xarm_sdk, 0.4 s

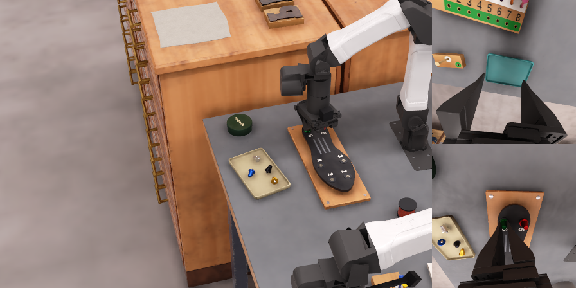R 328 -376 832, 0 -1 -100, -96 -29 0, 11. L 396 295 889, 1 -4 -100, -4 100 -4, 75. Camera 725 1032 2048, -8 -75 -66, -99 16 -6
right.set_servo_cartesian([327.8, -376.0, 831.7, -179.9, -0.6, -73.4])
right.set_gripper_position(130)
left.set_servo_cartesian([396.3, 294.7, 888.7, -177.7, 0.2, -177.6])
left.set_gripper_position(850)

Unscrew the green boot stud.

right.set_servo_cartesian([327.5, -376.1, 831.6, -179.8, -0.6, -73.9])
right.set_gripper_position(278)
left.set_servo_cartesian([396.3, 294.5, 888.7, -177.7, 0.2, -177.7])
